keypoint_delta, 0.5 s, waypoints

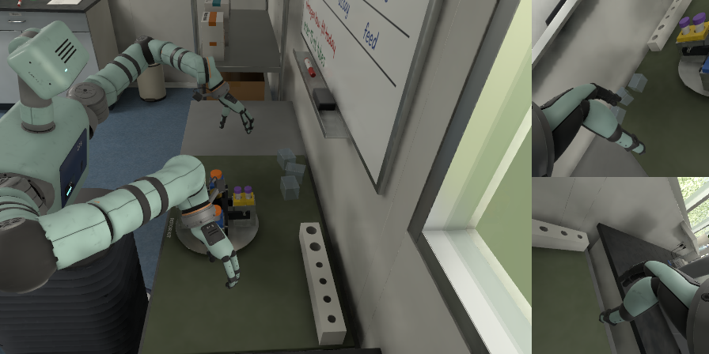R -64 602 472, 0 100 0, 63 0 -77, 60, tips 12 3 105, 17 75 105, 3 75 105. L -75 601 1039, 0 100 0, -97 0 24, 80, tips 12 7 104, 18 -85 106, 3 -86 105. Base. Camera 801, 2 61 79, 100 -4 0

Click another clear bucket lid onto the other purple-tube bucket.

R499500499504500497498500504t500500500m500500500 L673588482497501501505501499t501501500i500500500m500500500
